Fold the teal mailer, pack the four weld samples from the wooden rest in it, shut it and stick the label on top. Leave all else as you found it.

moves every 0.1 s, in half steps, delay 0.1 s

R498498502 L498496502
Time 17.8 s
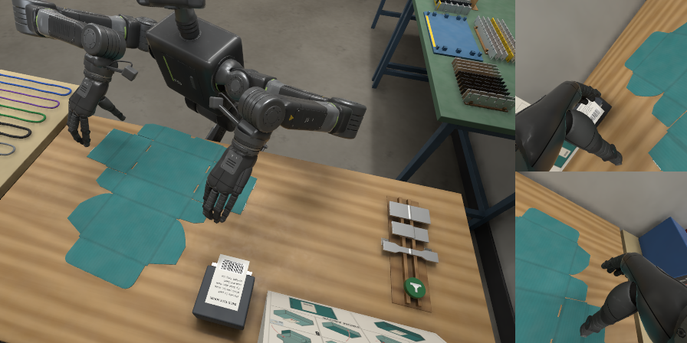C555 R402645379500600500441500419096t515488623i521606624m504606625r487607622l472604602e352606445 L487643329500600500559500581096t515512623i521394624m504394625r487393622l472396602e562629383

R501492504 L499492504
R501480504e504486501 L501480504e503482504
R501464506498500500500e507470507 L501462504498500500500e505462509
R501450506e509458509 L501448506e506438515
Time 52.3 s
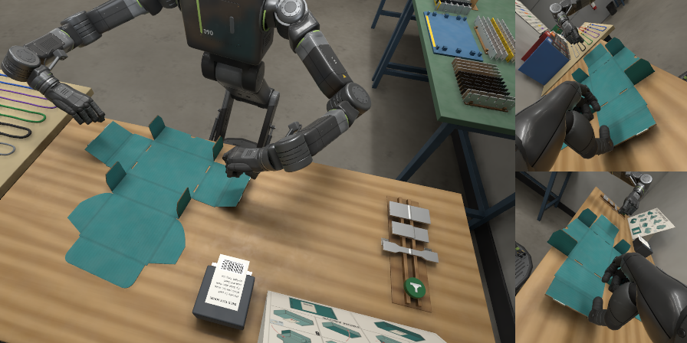C555 R380664405516598494592483465015t518526607i517568608m506544574r490540566l478539560e353636488 L494665361484598506591518464015t517475607i517432608m506456574r490459566l479461560e572635402

hold
R500498502
Lt500500501i500499502
L500498502t501506509i499492511m499499512r500500503l501500501
Lt501519516i500477517m498488532r499499525l502503513
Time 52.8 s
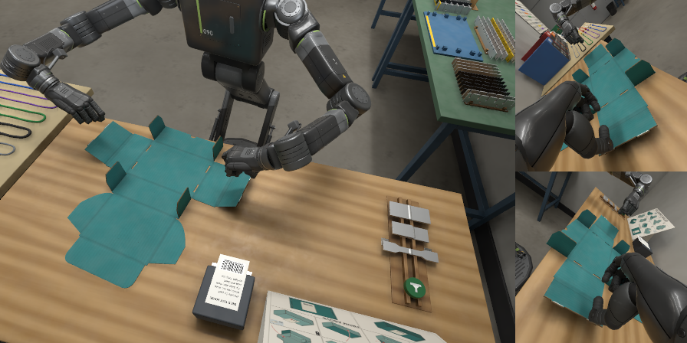C555 R380664405516598494592483465015t518526606i517568608m506544574r490540566l478539560e353636488 L494664361484598506591518464015t517474607i517432608m506456574r490459566l479461560e572635402

Lt500530516i502469514m498459547r496474551l499491538
Lt499529508i504475506m499446539r497441551l493461547
Lt498520500i504488500m500455518r498436529l491434528
Lt498510498i503494499m500472503r501462506l494444506
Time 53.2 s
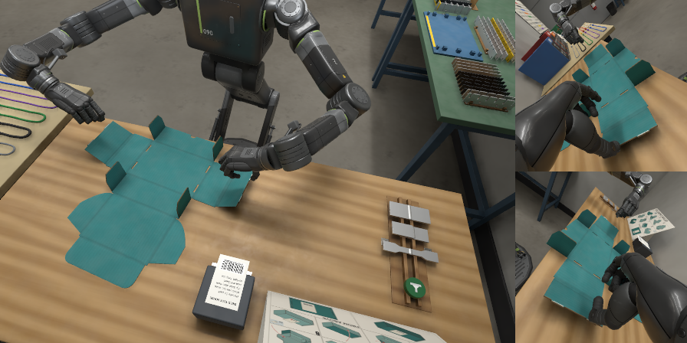C555 R380664405516598494592483465015t518526606i517568608m506544574r490540566l478539560e353636488 L494664361484598506591518464076t517502625i518400626m504423623r487438616l478453597e572635402

Lm500487499r501485498l498472495
Lr500494499l501493497
Ll500497498
hold
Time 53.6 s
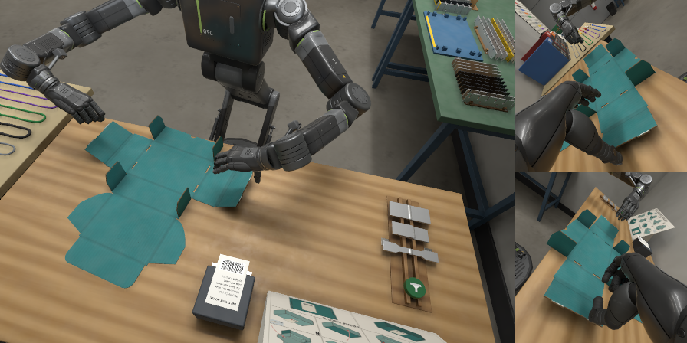C555 R380664405516598494592483465015t518526606i517568608m506544574r490540566l478539560e353636488 L494664361484598506591518464096t515512623i521395624m504395625r488396622l471399604e572635402

Rt500499502i499502504m500500502 Lr500499500
Rt500492511i499511513m499501515r500499505l501499502
Rt502478517i500525517m498519538r499505532l502496516 Ll500497498
Rt499471515i503532512m498543547r496535553l498514542
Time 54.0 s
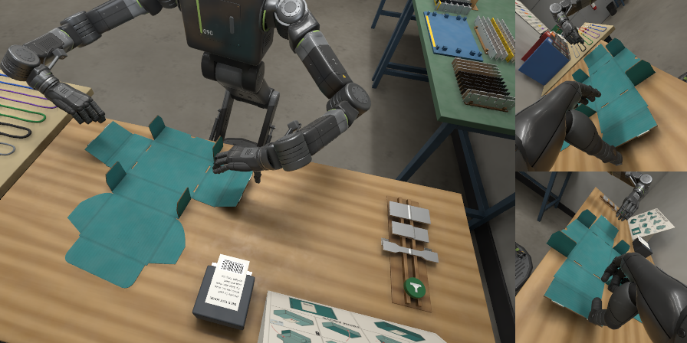C555 R380664405516598494592483465022t518522613i516575617m506543583r490539569l479538561e353636488 L494664361484598506591518464096t515512623i521394624m504394625r487393622l472399604e572635402

Rt500470506i504522504m499553534r497564547l493549545
Rt498481500i504511499m500541514r499561524l491564527
Rt498491498i502504499m500523501r501532504l494548504
Rm500513499r501512498l499524493
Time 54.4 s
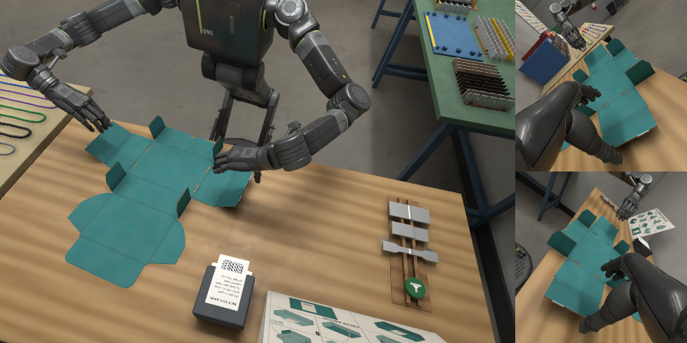C555 R380664405516598494592483465094t517489624i520600626m504597626r487600623l472589609e353636488 L494664361484598506591518464096t515512623i521394624m504394625r487393622l473399604e572635402

Rr500505499l501509495
Rt499499500m500504500
Rt499504501i500499500m500498500r500499500l500499501
R507496491502500502500t499512501i500493501m500491500r500492500l500494503 L485498510498500498500
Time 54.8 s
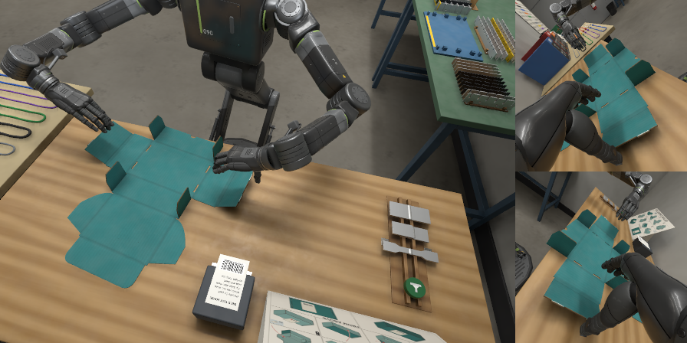C555 R380664405516598494592483465096t515488623i521606624m504606625r488607622l473601604e353636488 L494664361484598506591518464096t515512623i521394624m504394625r487393622l473399604e572635402

R515496474t500516501i500488501m500487500r500488500l500490504 L462498519497500496500
R523496459503500504500t500514500i501491499m500487500r500489500e514492452 L439496528497500494500
R524496450505500505500t500513500i501495498m500487500r500489500l500493503 L430496533497500492500
R527494446505500507500t500513500i500494499m500488500r500488500l500491501 L424498538497500490500
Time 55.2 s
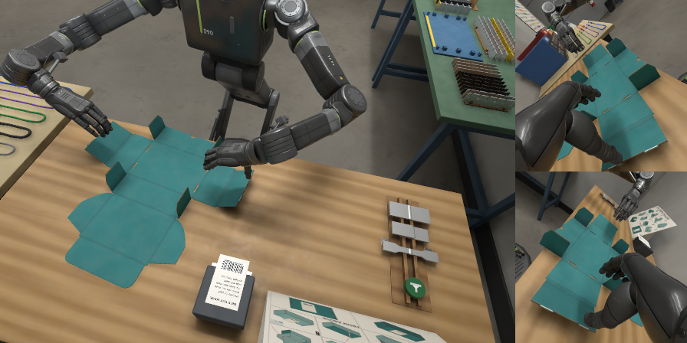C555 R383664399515599496592485464073t515505624i521592626m504592625r488594622l473591608e355636482 L485664364487599505592514463096t515512623i521394624m504394625r487393622l473399604e569636401

R529494446505500507500t500514500i500489500m500488500r500489500l500486501 L424498538497500492500
R531494443505500505500t500512500i500486500m500488500r500488500 L425496540497500492500
R529492444505500505500t500510500i500488500m500488500r500488500l500490500 L425496540495500493500
R529494444505500507500t500508500i500488500m500488500r500488500l500489500 L422496539495500493500
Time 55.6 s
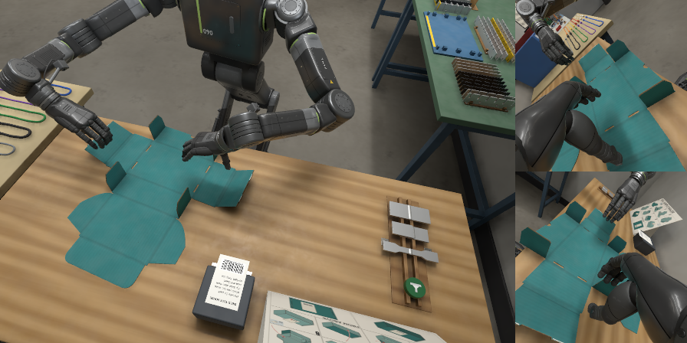C555 R388663387511599500593490464044t515520624i521580625m504577625r488580622l473578609e360634469 L470664372493600503593507463096t515512623i521394624m504394625r487393622l473399604e560637397

R529494444503500508500t500508500i500488500m500488500r500488500l500489500 L424498536497500492500
R531494443503500506500t500508500i500488500m500495500r500489500l500496500 L428506536497500492500
R529494446505500505500t500502500i500495500m500495500r500494500l500496500 L438518532497500494500e448500489
R528498450505500505500t500503500i500495500m500497500r500496500 L451532525
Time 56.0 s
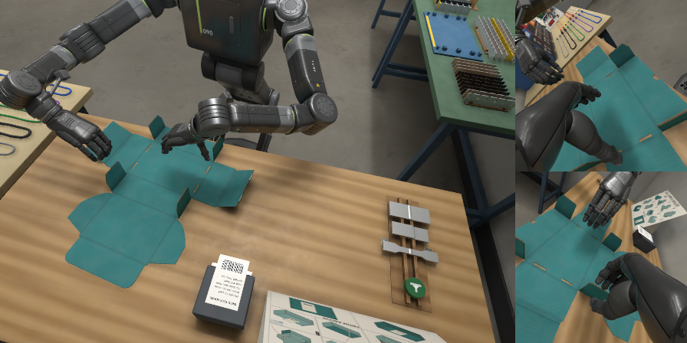C555 R394663375507600504593495464021t515529624i521566625m504565625r488565622l472567609e369630455 L454665379499600500593501463096t515512623i521394624m504394625r487393622l473399604e547638393

R524504456503500506500i500499500m500499500 L464544517
R520514467t500499500m500499500 L474552514
R512522480501500504500t500501500i500499500 L478552513
R505524491t501509498i500495499m500497499 L479550511
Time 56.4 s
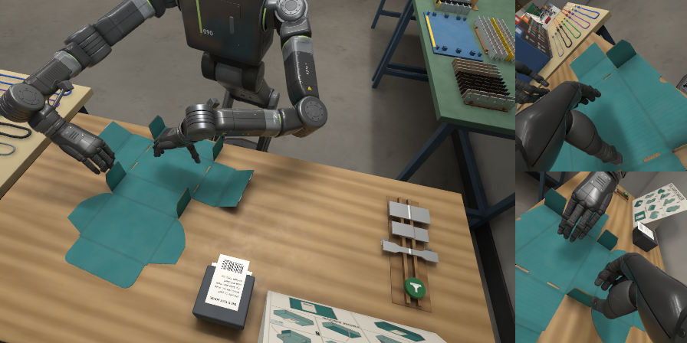C555 R398665366504600506593499464019t515530624i521564625m504563625r488563622l472565609e378625445 L447675382500600500593500463096t515512623i521394624m504394625r487393622l473399604e541641393

R502520498t500501500i500499500m499500500 L481546511
R500520502m500500501r500501500 L487540508
R502518502t500497501m500501501r500500499 L491534505
R502518502 L495528505
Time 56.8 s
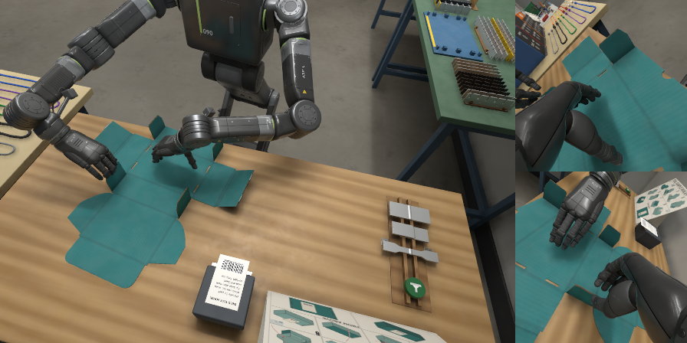C555 R398670366503600507593500464016t515532624i521562625m504563626r488563622l472565609e381626444 L444684383500600500593500463096t515512623i521394624m504394625r487393622l473398604e538645395

R503520504 L498524502
R501520504 L500520502
R500518502r500500501 L500520502
R502518502 L500518502
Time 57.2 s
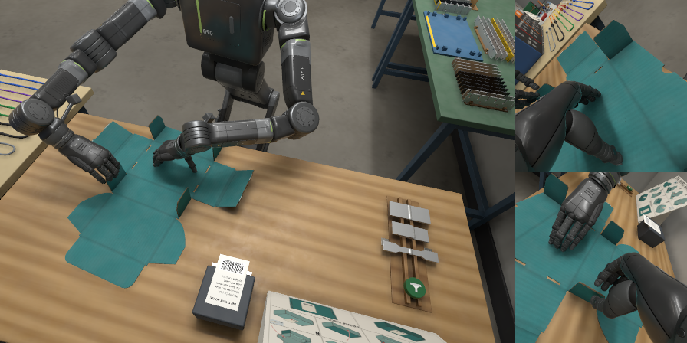C555 R398674366503600507593500464016t515532624i521562625m504563626r488562621l472565609e382628444 L443689384499600500593501463096t515512623i521394624m504394625r487393622l473398604e537648396

R502518502 L502524502500500498500
R500514502 L504524501m499498501
L504524501
hold
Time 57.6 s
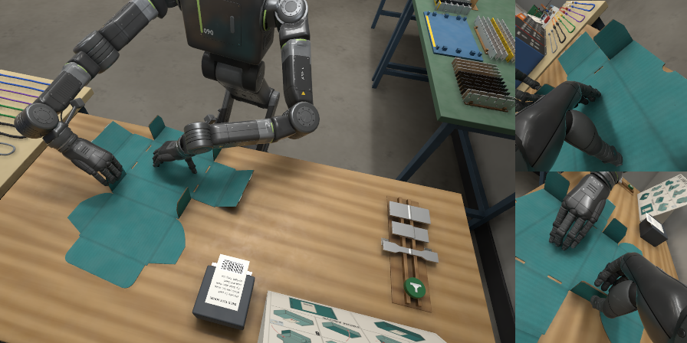C555 R399677366503600507593500464016t515532624i521562625m504563626r488563622l472565609e383630444 L443690384497600500593503463096t515513623i521394624m505395624r487393622l473398604e537649397

Rt500501500i500499500m500498500r500498500l500498500
Rt500505500i500495500m500494500r500494500l500494500 Lm498497502
Lt500498501
Rt500505500i500495500m500494499r500494500l500494500
Rt500505500i500495500m500494499r500494500l500494500 Lm497496502
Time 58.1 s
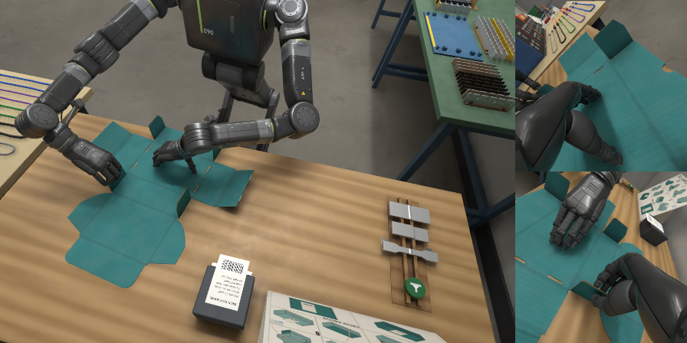C555 R399677366503600506593500464008t515535625i521559625m504558626r488558622l472560610e383630444 L443690383497600500593503463096t515513623i521394624m505395625r487393622l473398603e537649397

Rt500505500i500495500m500494500r500494500l500494500
Rt500505500i500495500 Lt499499500
Rt500506498i500498499m500499499r500498499l501496500
Rt501514494i499495497m500498497r500497499 Lm497495500
